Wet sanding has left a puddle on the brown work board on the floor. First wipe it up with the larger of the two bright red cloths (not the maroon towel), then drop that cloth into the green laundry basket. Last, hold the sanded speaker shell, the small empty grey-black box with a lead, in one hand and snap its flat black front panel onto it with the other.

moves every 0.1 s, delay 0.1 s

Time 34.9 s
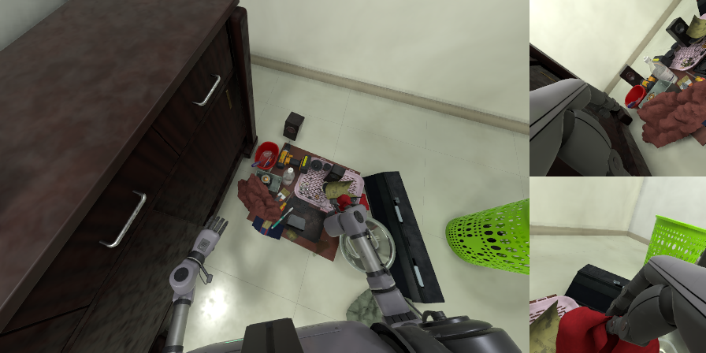C569 R598710288519590540597475509000t514539624i521550626m505549626r489547622l472549610e588645192 L448706262499591542448536422096t515512623i526395624m505394625r484394622l460398603e439639152 E491569

R471531458500500504500
R474530460499500504500
R475531460499500504500
R476531459499500504500
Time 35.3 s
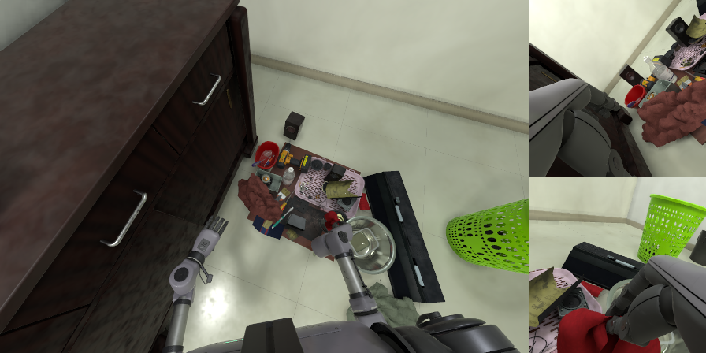C569 R586724270514591539598481509000t514539624i521551626m505549626r489547622l472549609e574644179 L448706262499591542448536423096t515512623i526395624m505394625r484394622l460398603e439639152 E491569

R477531458499500504500
R479533457499500504500
R481534458499500504500
R485535458499500504500
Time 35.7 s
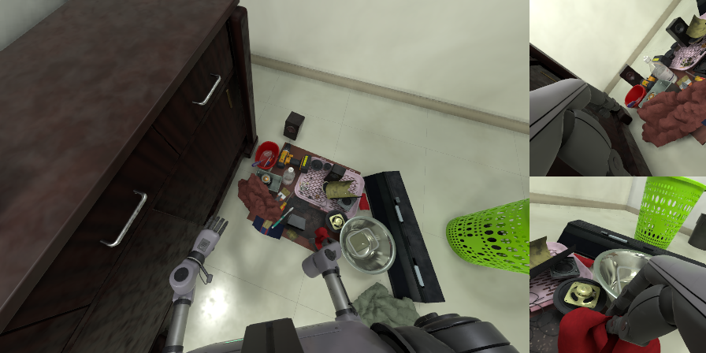C569 R576738251508592538599487509000t514539624i521551626m505549626r489547622l472549609e563641172 L448706262499591542448536422096t515512623i526395624m505394625r484394622l460398603e439639153 E491569

R488535460499499503500
R493536468498499502500
R497537479498500502500
R501537494
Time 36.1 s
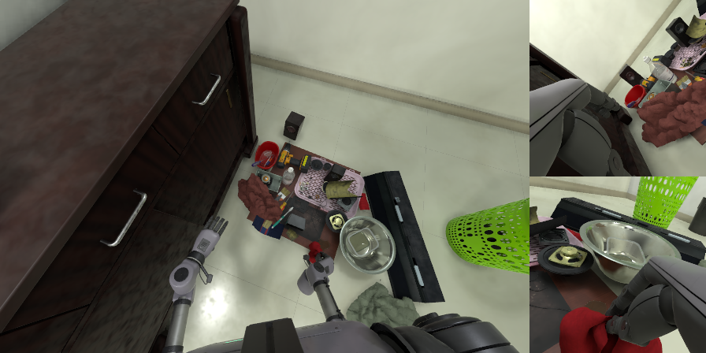C569 R572755236504593537599491510000t514539624i521551626m505549626r489547622l472549609e559643175 L448706262499591542448536422096t515512623i526395624m505394625r484394622l460398603e439639153 E491569

R503535506
R503531508
R502524507
R504516509
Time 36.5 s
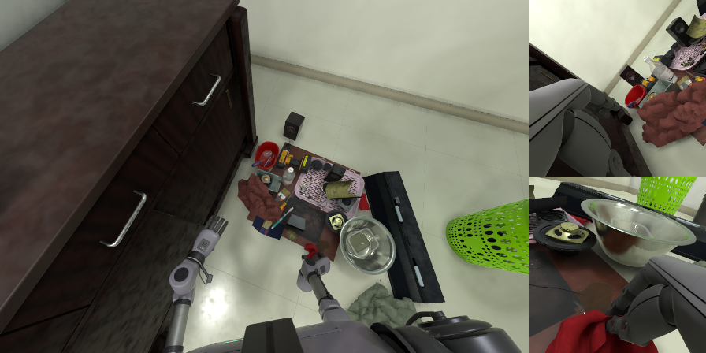C569 R573768239504593537599492510000t514539624i521551626m505549626r489547622l472549609e556650192 L448706263499591542448536423096t515512623i526395624m505394625r484394622l460398603e439639152 E491569

R507509515
R509503522
R511501528
R515501531
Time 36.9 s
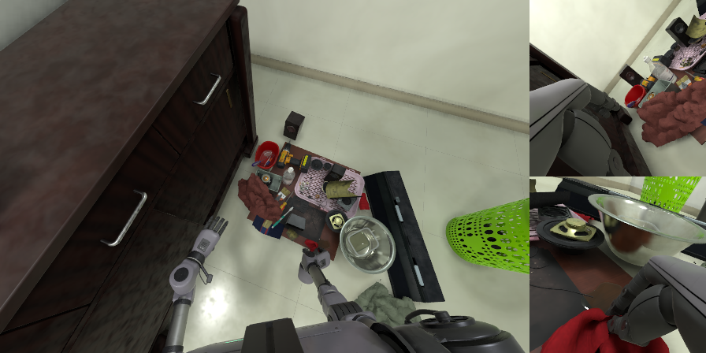C569 R577770247505593536599491510000t514539624i521551626m505549625r489545620l472549609e558651201 L448706262499591542448536422096t515512623i526395624m505394625r484394622l460398603e439639153 E491569

R517501527r500502501
R516501512
R513501493
R505501476
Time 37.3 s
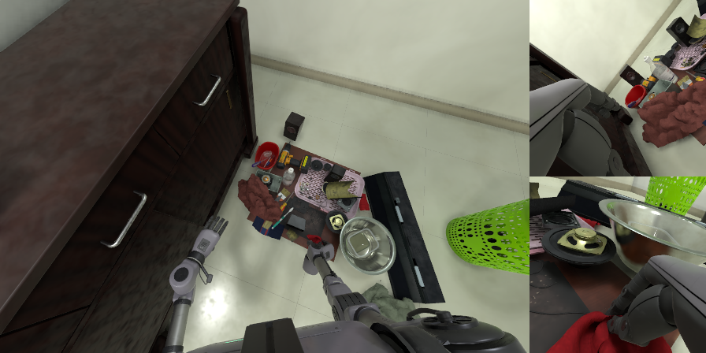C569 R583770252504593536599492510000t514539624i521551626m505549625r489545621l472549609e562652203 L448706263499591542448536423096t515512623i526395624m505394625r484394622l460398603e439639152 E491569

R498501467
R490501469
R486501477
R489501496
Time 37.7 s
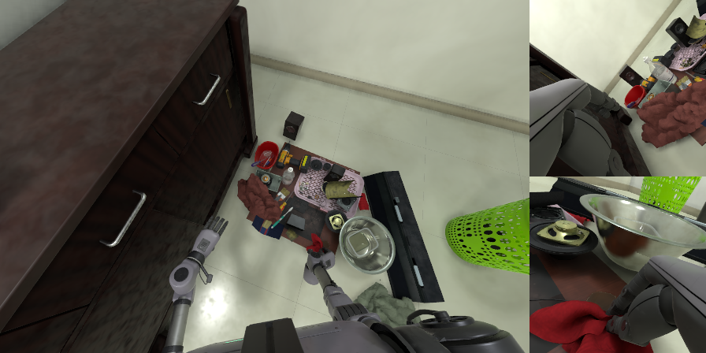C569 R580770241504593536599491510000t514540624i521551626m505549625r489546621l472549609e560651197 L448706262499591542448536423096t515512623i526395624m505394625r484394622l460398603e439639153 E491569

R496501515
R505500527t506537480i498477488m500489494
R512500532t507540477i498475487m500488493
R517500524
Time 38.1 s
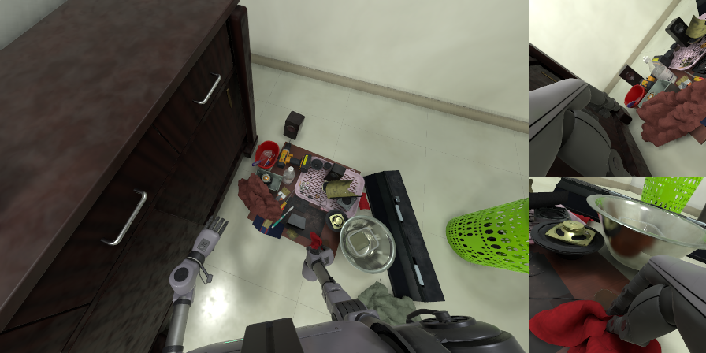C569 R582770249504593536599491510000t514540624i521551626m505549625r490544620l472549609e562652202 L448706262499591542448536423096t515512623i526395624m505394625r484394622l460398603e439639153 E491569

R518500511
R513501491
R503501475
R495501467
